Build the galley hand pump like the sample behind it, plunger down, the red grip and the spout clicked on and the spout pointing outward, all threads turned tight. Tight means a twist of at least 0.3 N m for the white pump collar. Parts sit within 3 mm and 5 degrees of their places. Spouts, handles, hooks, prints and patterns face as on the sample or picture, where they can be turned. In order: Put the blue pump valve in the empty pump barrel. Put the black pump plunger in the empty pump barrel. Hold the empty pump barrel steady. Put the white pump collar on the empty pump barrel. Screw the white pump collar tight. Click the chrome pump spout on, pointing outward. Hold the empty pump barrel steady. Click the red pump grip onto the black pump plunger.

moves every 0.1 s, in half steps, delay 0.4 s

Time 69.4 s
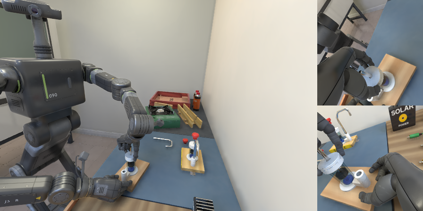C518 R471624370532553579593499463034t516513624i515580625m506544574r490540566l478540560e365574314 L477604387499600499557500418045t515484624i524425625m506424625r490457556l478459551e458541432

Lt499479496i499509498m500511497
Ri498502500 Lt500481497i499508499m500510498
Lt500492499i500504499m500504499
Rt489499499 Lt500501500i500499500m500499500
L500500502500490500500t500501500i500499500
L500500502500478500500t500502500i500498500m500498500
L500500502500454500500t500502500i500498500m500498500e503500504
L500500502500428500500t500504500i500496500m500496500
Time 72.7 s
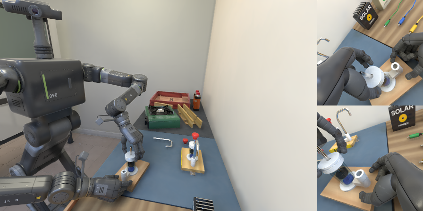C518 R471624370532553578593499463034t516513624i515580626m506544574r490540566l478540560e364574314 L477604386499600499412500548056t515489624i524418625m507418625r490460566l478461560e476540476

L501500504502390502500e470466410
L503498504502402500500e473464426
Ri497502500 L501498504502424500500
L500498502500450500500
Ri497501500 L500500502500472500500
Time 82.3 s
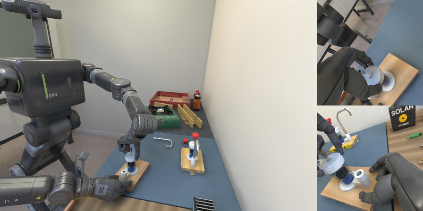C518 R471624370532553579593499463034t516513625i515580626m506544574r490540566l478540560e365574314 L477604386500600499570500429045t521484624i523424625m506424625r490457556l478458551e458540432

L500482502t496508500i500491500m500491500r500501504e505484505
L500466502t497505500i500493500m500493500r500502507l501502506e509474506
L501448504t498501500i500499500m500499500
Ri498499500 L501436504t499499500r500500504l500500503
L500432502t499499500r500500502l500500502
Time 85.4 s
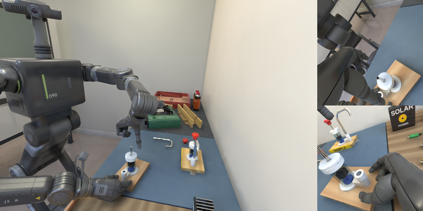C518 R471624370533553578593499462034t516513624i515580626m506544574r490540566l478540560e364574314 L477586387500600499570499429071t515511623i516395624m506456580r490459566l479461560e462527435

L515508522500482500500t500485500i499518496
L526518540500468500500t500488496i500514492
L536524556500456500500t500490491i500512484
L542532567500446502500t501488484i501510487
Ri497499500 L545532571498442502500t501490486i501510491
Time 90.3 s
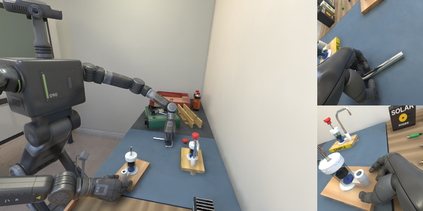C518 R471624370532553578593499463033t516514624i515580625m506544574r490540566l478540560e365573313 L523632460500600499517500599014t517474606i517433608m506457574r490459566l479461559e468551512

L500502500
Rt489499500 L500502500502502502500t501498500i500502501
Lt500495500i500504501
Ri498499501
L500502502500500500500i501505500
Lt500498500i500505500
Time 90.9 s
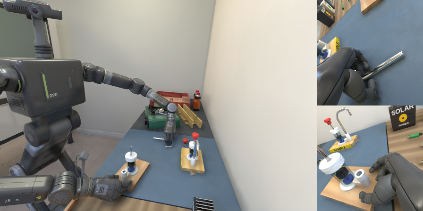C518 R471624371532553578593499463034t516513624i515580625m506544574r490540566l478540560e365574314 L523632460500600499517501599014t517474606i517433607m506457574r490459566l479461559e468552511

Rt489499499 Li500505500
Ri498501499 L500502500t500498500i500505500
Ri497501499 Lt500497500i500505500
Lt500497500
Lt500501500i500500501
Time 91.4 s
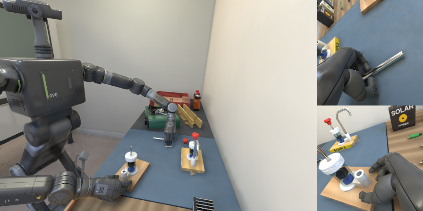C518 R471624370532553578593499463033t516513625i515579626m506544574r490540566l478540560e365574314 L523632460500600500517500598006t517468606i518439607m506457574r490459566l479461559e468552511

Rt489498499 Lt501493496i501507496m500500499r500500499l500500499
Ri498500499 Lt502484490i503515490m500500497r500500497l500500497
Lt503477485i505520485
L500498500t503479487m500500497r500500497l501500497
L500492500500500498500i504520486m500500497r500500497l501499498
L500474500495498495500t503480488m500500497l501499498
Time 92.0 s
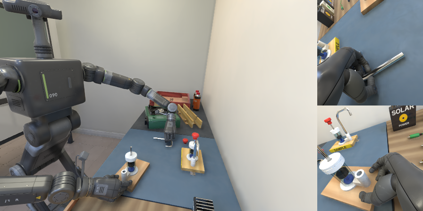C518 R471624371532553579593499463033t516514625i515580626m506544574r490540566l478540560e365573313 L523632460500600500517500598002t517467606i518443608m506457574r490459566l479461559e468552511

L500456500488496492500i505521486m500500497r499500497l500500498e492476540
L498434498479494488500i505521485m500500497r499500497l500500498
L493420493472494483500
L482406481467492480500m500500497r500499497l500499498
Rt490498499 L473402467465492478500
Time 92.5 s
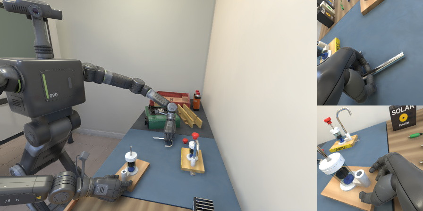C518 R471624371532553579593499463034t516513624i515580625m506544574r490540566l478540560e365573313 L523631460501600499517501599000t517463604i519444607m506457569r491459561l479460555e467551513

Ri498501501 L468402453465492478500e458478564
L464406444465492478500i505521484m500499498r500499499l500499499e465480550
L458412433465492478500
Ri498501500 L453422426465492480500
L449432418465492480500m500499500r500499499
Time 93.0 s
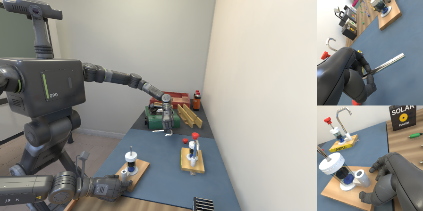C518 R471624371532553579593499463033t516514624i515580625m506544574r490540566l478540560e365573313 L521611456516596477513521597000t517463605i519444608m506457565r490459557l478459552e459544530

L448438413465492480500e479540508
L447442411465492478500e481560498
L447444411467492476500e485570487
L445446407474492473500
L444450405481492467500
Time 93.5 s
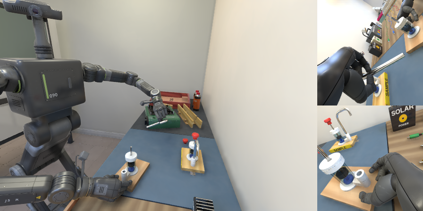C518 R471624371532553578593499463033t516513624i515580626m506544574r490540566l478540560e365574314 L511590438536581453512546588000t517463605i519444608m506456563r490458557l478458551e452542540

L449460410493494465500
L458476423503494465500
L462482432511494463500e558458442
Ri498502499 L456484425514492458500
L449482410519490451500
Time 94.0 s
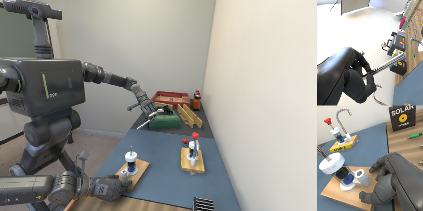C518 R471624371532553578593499463033t516513624i515580626m506544574r490540566l478540560e365574314 L498575416555557439519562576000t517463605i519444608m506455563r490457556l478458551e452553536

L444490401522488445500
L444504401523488442500
L447524407521488443500
Rt490498500 L453544416520490445500
L462562434516492456500
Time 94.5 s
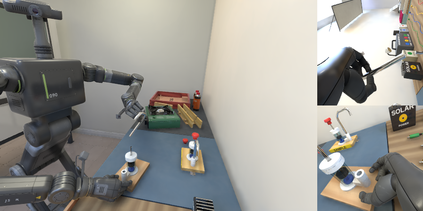C518 R471624371532553578593499463033t516514624i515581625m506544574r490540566l478540560e365574314 L487569396575539447534546582000t517463605i519444608m506455563r490457556l478458551e467544518

Ri498501501 L475568456510494469500
Ri498500501 L487570476507496482500t503480489i505521483
L495568493
Rt489497499 L500556500
L503540504
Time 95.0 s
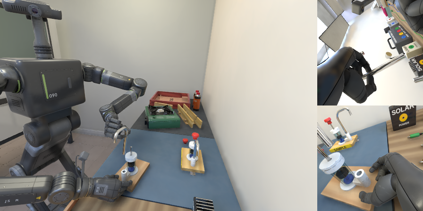C518 R471624371532553579593499463033t516514624i515581625m506544574r490540566l478540560e365573313 L475575375591509459540513591000t517463605i519444608m506455563r490457556l478458551e474550484

L502520502
L500508502
L500502500
Ri498502499
hold
